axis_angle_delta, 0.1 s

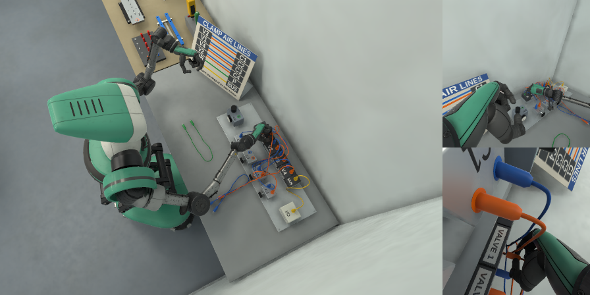R 732 -46 97, 89 -28 -35, 33 94 9, 1, tips 17 34 107, 19 56 108, 7 46 63, -10 43 55, -22 42 51. L 410 257 324, 8 -70 -71, -98 9 -20, 12, tips 17 -28 106, 17 -67 108, 7 -44 74, -10 -40 66, -21 -39 59. Base. Camera 315 -551 1425, 10 35 -93, 96 -26 0

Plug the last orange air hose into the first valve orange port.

right position: 0.1 -0.1 0.8; rotation: -0.74 0.67 0.00 1.1; gripper: 0.0; thumb: 0.3 1.7 -1.0; index: 0.3 -1.6 -1.1; middle: 0.0 0.0 -0.1; ring: 0.0 0.0 0.0; little: 0.1 -0.1 0.1
left position: 0.0 0.0 0.0; gripper: 1.2; thumb: 0.0 0.0 0.0; index: 0.0 0.0 0.0; middle: 0.0 0.0 0.0; ring: 0.0 0.0 0.0; little: 0.1 -0.1 0.0
base: 0.0 0.0 0.0
